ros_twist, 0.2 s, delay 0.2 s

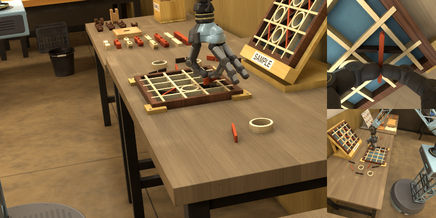R 698 -298 57, -2 -7 -100, 64 -77 4, 0, tips 0 -14 158, 30 114 166, 0 9 161, -30 108 169. Camera 142 -1736 508, 25 91 -34, 95 -29 -9

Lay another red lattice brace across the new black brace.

twist: {linear: {x: 0.000, y: 0.000, z: 0.000}, angular: {x: 0.00, y: 0.00, z: 0.00}}
gripper: {position: 0.000}
thumb: {thumb_x: 0.000, thumb_y: 0.000, thumb_z: 0.000}
index: {index_x: 0.000, index_y: 0.000, index_z: 0.000}
middle: {middle_x: 0.000, middle_y: 0.000, middle_z: 0.000}
ring: {ring_x: 0.000, ring_y: 0.000, ring_z: 0.000}
